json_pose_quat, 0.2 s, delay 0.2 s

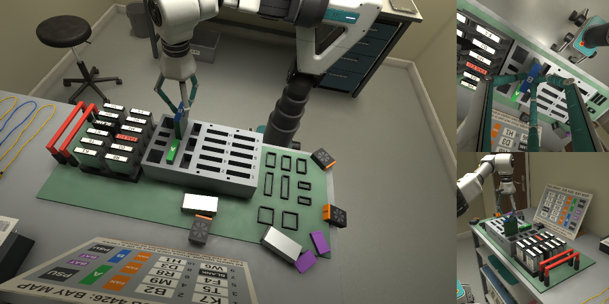R 411 -408 1011, -1 1 -100, 1 100 1, 9, tips 0 -20 198, 4 5 196, -5 5 196. Base. Camera 870 -250 1538, -56 -1 -83, -16 98 10
{"arm": {"position": [0.411, -0.408, 1.011], "rotation": [0.007, -0.003, -1.000, -0.003], "gripper": 0.009, "thumb": [0.000, -0.020, 0.198], "index": [0.004, 0.005, 0.196], "middle": [-0.005, 0.005, 0.196]}, "base": [0.000, 0.000, 0.000]}

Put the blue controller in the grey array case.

{"arm": {"position": [0.411, -0.408, 0.955], "rotation": [0.007, -0.003, -1.000, -0.002], "gripper": 0.067, "thumb": [0.000, 0.034, 0.169], "index": [-0.026, -0.032, 0.170], "middle": [0.028, -0.032, 0.168]}}
